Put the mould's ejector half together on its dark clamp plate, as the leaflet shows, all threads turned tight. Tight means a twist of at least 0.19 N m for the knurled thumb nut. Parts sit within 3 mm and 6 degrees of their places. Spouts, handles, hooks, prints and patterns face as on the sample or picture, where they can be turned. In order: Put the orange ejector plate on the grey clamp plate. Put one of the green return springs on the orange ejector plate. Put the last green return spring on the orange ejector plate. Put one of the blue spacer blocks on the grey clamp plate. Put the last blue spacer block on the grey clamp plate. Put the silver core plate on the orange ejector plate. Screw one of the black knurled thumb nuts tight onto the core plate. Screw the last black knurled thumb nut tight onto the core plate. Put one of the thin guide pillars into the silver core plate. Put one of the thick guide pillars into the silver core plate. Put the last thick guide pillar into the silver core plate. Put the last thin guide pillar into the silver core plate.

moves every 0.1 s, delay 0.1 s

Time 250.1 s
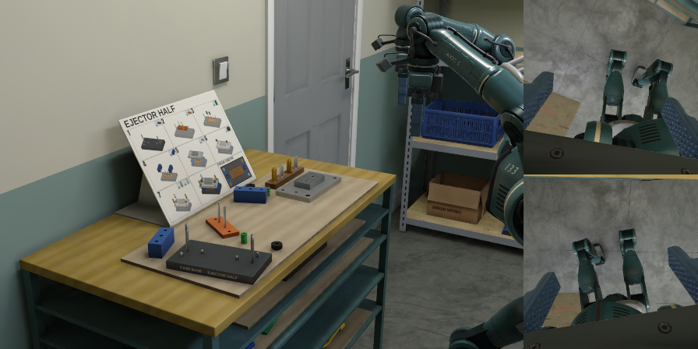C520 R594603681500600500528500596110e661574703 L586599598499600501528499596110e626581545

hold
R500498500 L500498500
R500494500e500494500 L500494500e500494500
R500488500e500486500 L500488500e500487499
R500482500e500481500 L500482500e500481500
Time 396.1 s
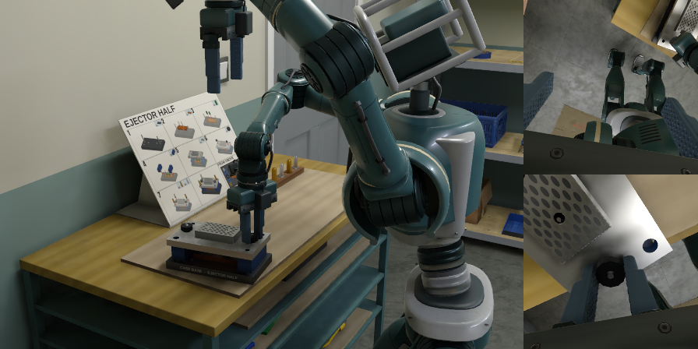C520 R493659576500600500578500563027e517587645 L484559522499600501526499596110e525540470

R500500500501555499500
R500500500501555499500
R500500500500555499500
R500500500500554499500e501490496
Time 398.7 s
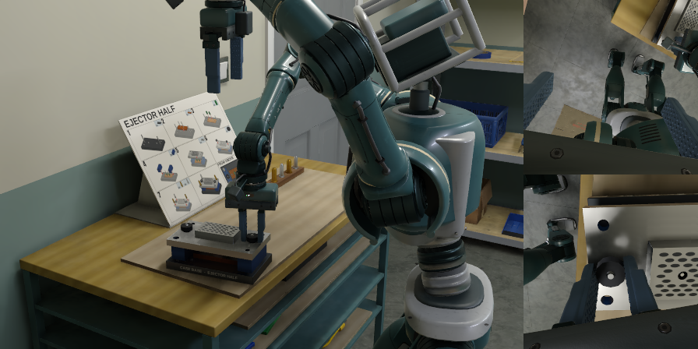C520 R493659577501600500401501516027e522565633 L484558522499600501526499596110e525540470

R500500500500499500510
R500501499500496500508
R500501499500486500500
R500500500500475500500
R500499501500462500500
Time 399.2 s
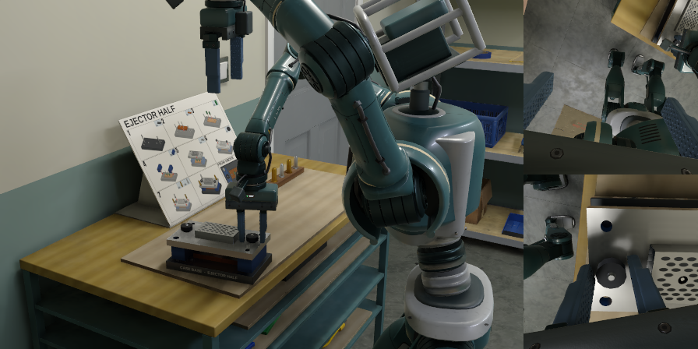C520 R493660576501600500400501507035e521566634 L484558522499600501526499596110e525540470

R500500500499451500500
R500500500499446500500
R500500500500446500500
R500500500500446500500
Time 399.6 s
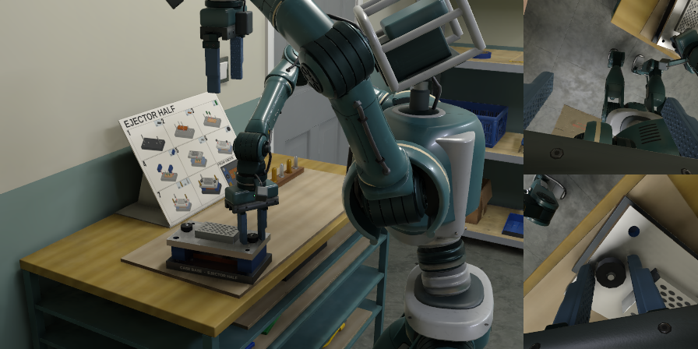C520 R494660576502600500418501443035e520571638 L484558522499600501526499596110e525540470

R500500500500445500500
R499500500499445501500
R500500501499446501500e499508505
R500500500500446500500
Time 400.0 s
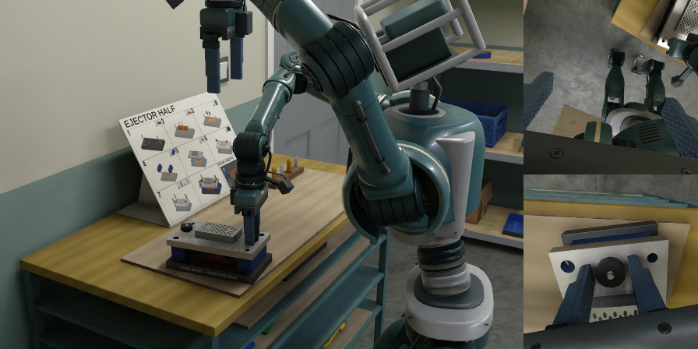C520 R493660576501600500485500401035e519577641 L484558522499600501526499596110e525540470

R500500500500445500500
R500500500500445500500
R500500501500445500500
R500500500499445500500
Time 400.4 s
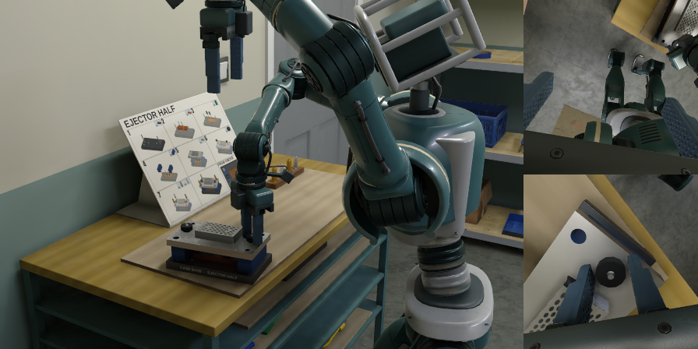C520 R493660576501600501562500421035e518581643 L484558522499600501526499596110e525540470

R500501500499446500500e500506504
R500500500500445500500
R500500500500446501500
R500500500499446500500
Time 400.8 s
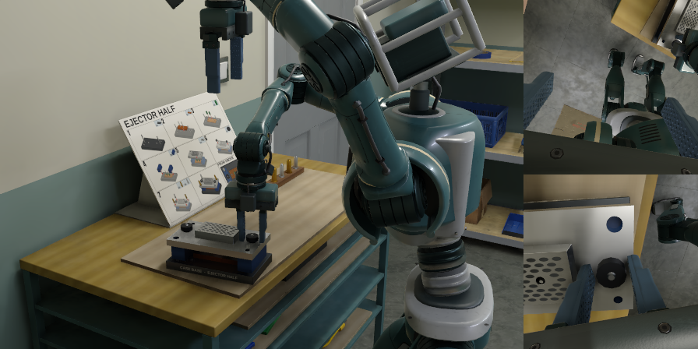C520 R493660577501600501600499492035e517584644 L484558522499600501526499596110e525540470

R500500500500445500500
R500500500500445500500
R500500499500445500500e500503502
R500500500500445500500
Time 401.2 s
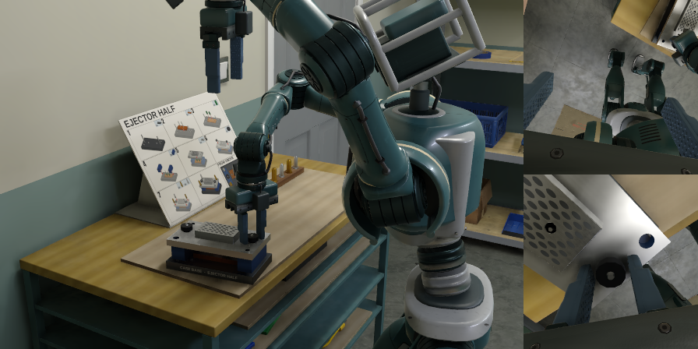C520 R493660576501600500575499567035e517588645 L484558522499600501526499596110e525540470

R500500500500446500500
R500500500499446500500
R500500500499445500500
R500501501500445500500e500503501
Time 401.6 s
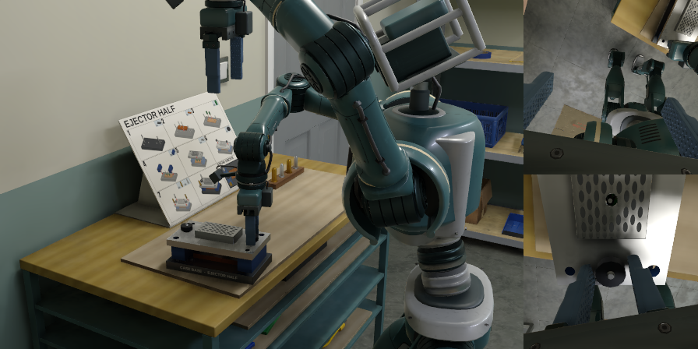C520 R493659576501600500503500600035e517590646 L484558522499600501526499596110e525540470

R500500500500447501500
R500500499500455500500
R500500500500467500486
R500500500500482500500
